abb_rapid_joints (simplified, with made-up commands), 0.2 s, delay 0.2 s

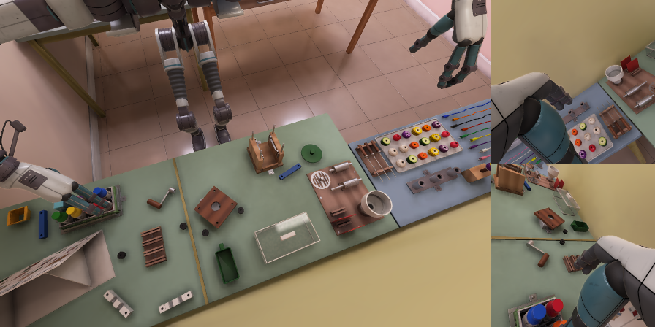R joints 119 83 -84 113 103 -54 -24, 651 -391 144, 2 1 -100, 66 75 2, 119, tips 21 -13 152, 29 129 154, 5 128 154. L joints 99 100 -46 102 95 -69 6, 599 660 325, 0 0 -100, -100 0 0, 119, tips 22 14 152, 30 -130 154, 6 -130 154. Torso joints 294. Base. Camera 957 14 767, -41 12 -91, 27 96 0
T_ROB_R: MoveAbsJ [118.6,83.4,-83.6,113.3,103.1,-54.1,-23.5], v10, fine, tool0;
T_ROB_R: g_MoveTo 119.0;
T_ROB_R: Set_thumb [21.4,-12.9,151.9];
T_ROB_R: Set_index [29.4,129.1,153.7];
T_ROB_R: Set_middle [5.4,128.0,154.3];
T_ROB_L: MoveAbsJ [99.0,99.6,-46.3,102.5,94.6,-69.3,5.9], v10, fine, tool0;
T_ROB_L: g_MoveTo 119.0;
T_ROB_L: Set_thumb [21.6,13.6,151.9];
T_ROB_L: Set_index [29.9,-129.6,153.6];
T_ROB_L: Set_middle [5.8,-130.1,154.5];
Set_torso [293.9];
Set_base [0.0,0.0,0.0];

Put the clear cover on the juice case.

T_ROB_R: MoveAbsJ [118.4,81.3,-83.3,114.0,99.8,-53.5,-18.2], v80, fine, tool0;
T_ROB_R: g_MoveTo 105.0;
T_ROB_R: Set_thumb [21.2,-0.7,152.9];
T_ROB_R: Set_index [29.5,122.2,154.7];
T_ROB_R: Set_middle [5.9,120.8,154.6];
T_ROB_L: MoveAbsJ [99.0,99.5,-46.3,102.4,94.6,-69.3,5.8], v10, fine, tool0;
